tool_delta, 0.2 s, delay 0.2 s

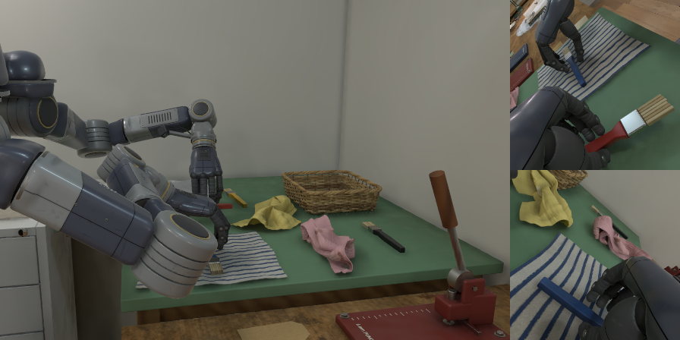R -93 361 932, 24 97 8, 92 -26 30, 26, tips 15 26 124, 21 67 126, 4 68 125, -12 68 122, -27 70 109. L -133 339 1146, 0 100 0, -14 0 99, 16, tips 15 -31 125, 21 -62 126, 4 -62 126, -12 -61 122, -28 -57 109. Base. Camera 385, 0 21 98, 100 -2 0

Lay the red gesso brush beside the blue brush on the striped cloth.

R492508467500500500504t500498500i500502500m500502500r499502500l500502500 L501499485500500500485t500484495i500510497m500502499r500502499l500500500 B500500500
